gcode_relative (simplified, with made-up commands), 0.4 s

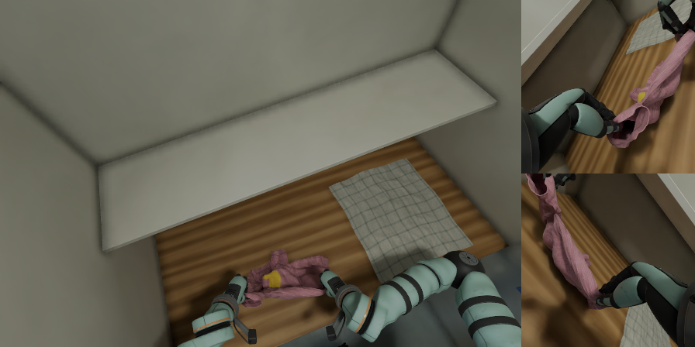R 411 -108 152, 3 0 -100, 100 -5 3, 0, tips 13 32 106, 19 43 106, 6 44 105. L 504 103 184, 3 -1 -100, -78 62 -3, 0, tips 13 -32 105, 18 -42 105, 4 -41 105. Base. Camera 333 36 1003, 50 -15 -85, -45 -88 -11

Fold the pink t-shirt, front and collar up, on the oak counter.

T1 G91 G1 X-2.6 Y-17.0 Z41.7 A-0.2 B-1.0 C4.1 S0.0
T2 G91 G1 X-19.7 Y-9.8 Z46.3 A-0.7 B-1.1 C3.7 S0.0
